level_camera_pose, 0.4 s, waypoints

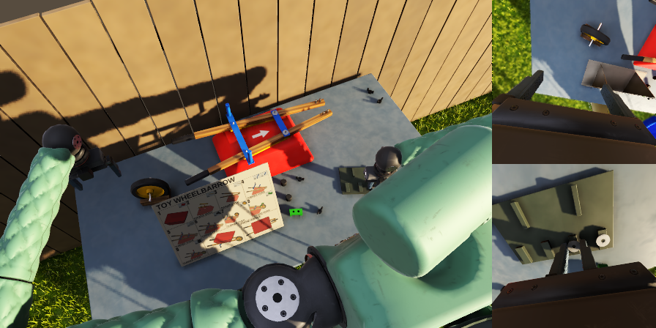R 419 1275 613, 0 100 0, 100 0 -1, 23. L -519 899 482, 0 100 0, 94 0 35, 110. Base. Camera 1303, -7 87 50, 100 8 0
R605819403500600500600500499023 L370725371500600500594500535110 B500500500

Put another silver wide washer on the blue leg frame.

R605815403500600500600500499000
